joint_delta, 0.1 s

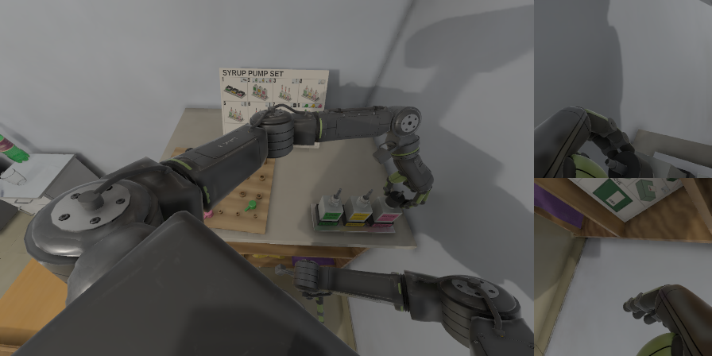R joints 57 2 -125 94 -135 95 -82, 241 -76 686, -36 -56 -75, 91 -4 -40, 96, tips 15 -12 123, 21 106 124, 4 106 125, -13 107 122, -28 104 102. L joints 75 7 -77 56 101 -68 -55, 531 -71 940, -1 -1 -100, 13 99 -1, 32, tips 15 -23 124, 24 -70 125, 6 -69 125, -10 -40 59, -21 -40 53. Torso joints 457. Base. Head 37 53. Camera 83 45 1417, 47 36 -80, 61 -79 0

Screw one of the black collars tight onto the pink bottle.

Rt500500500i500500500r500500500 L509438521373536404323485t501486497i499509498m500506498r500499498l500499499 B500500500
